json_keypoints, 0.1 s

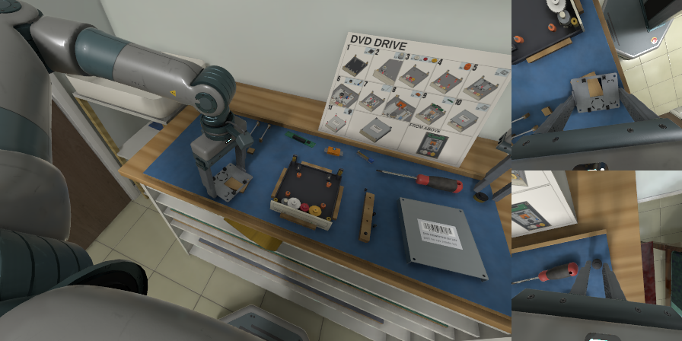R 642 -379 51, 0 0 -100, -35 -94 0, 28. L 438 246 30, 0 0 -100, -96 26 0, 103. Camera 126 30 510, 59 25 -77, 39 -92 0
{"right": {"points": [642.5, -379.0, 170.6, 650.7, -356.6, 50.6, 633.7, -401.7, 50.6]}, "left": {"points": [438.1, 245.9, 150.2, 378.8, 262.6, 30.2, 497.7, 230.0, 30.2]}}

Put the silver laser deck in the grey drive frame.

{"right": {"points": [642.6, -379.7, 163.5, 650.8, -357.1, 43.5, 633.8, -402.2, 43.5]}, "left": {"points": [438.1, 245.4, 163.4, 383.7, 260.8, 43.4, 492.9, 230.9, 43.4]}}
